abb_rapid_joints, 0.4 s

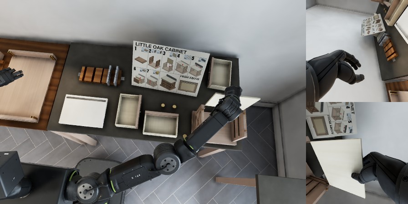R joints 102 67 -67 30 -107 61 114, 515 -766 1229, 11 -61 -79, 98 18 0, 2, tips 14 33 104, 17 48 106, 4 46 105, -9 34 56, -18 33 50. L joints 79 85 -71 123 85 -29 -32, 522 267 1187, 71 0 -71, -36 87 -35, 21, tips 13 -22 105, 20 -56 105, 6 -56 105, -8 -34 55, -18 -33 50. Torso joints 786. Base. Camera 147 -434 2087, 33 3 -94, 12 -99 1
T_ROB_R: MoveAbsJ [102.4,67.2,-67.5,30.1,-107.0,60.6,114.1], vmax, fine, tool0;
T_ROB_R: g_MoveTo 1.9;
T_ROB_R: Set_thumb [13.6,32.6,103.5];
T_ROB_R: Set_index [17.3,48.0,105.6];
T_ROB_R: Set_middle [3.8,46.2,104.7];
T_ROB_R: Set_ring [-8.7,34.2,56.2];
T_ROB_R: Set_little [-18.0,33.0,50.3];
T_ROB_L: MoveAbsJ [79.1,85.2,-70.5,123.4,85.0,-28.8,-31.6], vmax, fine, tool0;
T_ROB_L: g_MoveTo 20.8;
T_ROB_L: Set_thumb [12.8,-22.4,104.7];
T_ROB_L: Set_index [19.6,-55.8,105.2];
T_ROB_L: Set_middle [5.6,-55.9,104.8];
T_ROB_L: Set_ring [-8.5,-33.9,55.4];
T_ROB_L: Set_little [-17.6,-33.0,49.8];
Set_torso [786.5];
Set_base [0.0,0.0,0.0];

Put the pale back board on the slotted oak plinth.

T_ROB_R: MoveAbsJ [101.5,68.2,-66.7,31.0,-105.1,60.7,112.2], vmax, fine, tool0;
T_ROB_R: g_MoveTo 0.0;
T_ROB_R: Set_thumb [13.0,46.0,98.0];
T_ROB_R: Set_index [17.0,41.3,103.3];
T_ROB_R: Set_middle [4.1,39.2,101.1];
T_ROB_R: Set_ring [-8.7,34.3,56.0];
T_ROB_R: Set_little [-17.8,33.0,50.3];
T_ROB_L: MoveAbsJ [79.1,85.3,-70.6,123.4,85.1,-28.7,-31.7], vmax, fine, tool0;
T_ROB_L: g_MoveTo 21.1;
T_ROB_L: Set_thumb [12.9,-22.5,104.7];
T_ROB_L: Set_index [19.6,-55.7,105.1];
T_ROB_L: Set_ring [-8.6,-33.9,55.1];
T_ROB_L: Set_little [-18.1,-33.0,49.5];
